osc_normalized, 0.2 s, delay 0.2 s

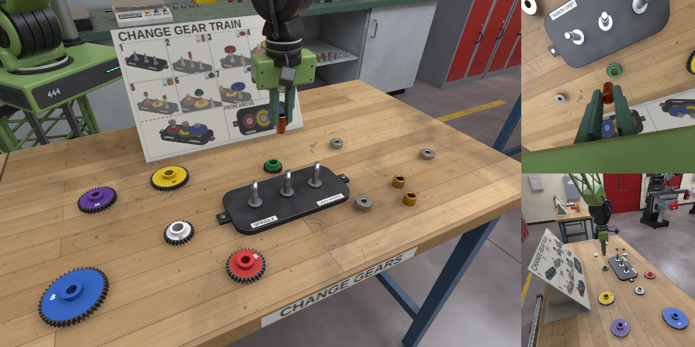R 831 8 967, 0 0 -100, -72 -69 0, 18. Base. Camera 1062 -519 1279, -37 70 -61, 89 46 -2

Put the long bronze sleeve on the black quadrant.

[0.000, 0.000, 0.000, 0.000, 0.000, 0.000, 0.99, 0.006, 0.009, 0.006]
